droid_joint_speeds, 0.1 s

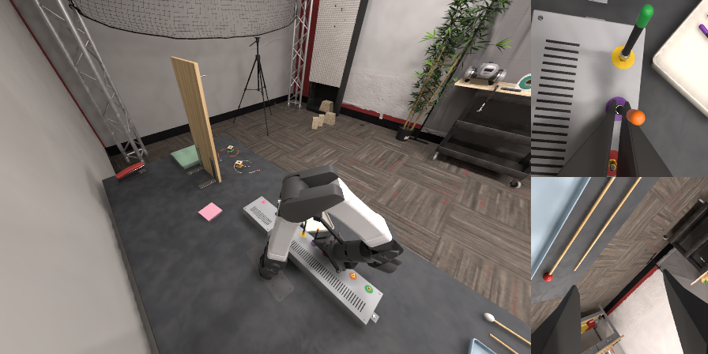R joints -9 -27 125 35 81 30, 363 -298 176, 74 4 -67, 37 81 46, 75. L joints 42 8 123 75 112 -39, 236 262 68, -3 55 -84, 100 6 0, 8. Camera -112 70 656, 44 63 -64, 82 -57 0

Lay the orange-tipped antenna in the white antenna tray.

[0.00, 0.00, 0.00, 0.00, 0.00, 0.00, 0.00, -0.36, 0.28, -0.43, 0.33, -0.25, 0.52, 1.00]
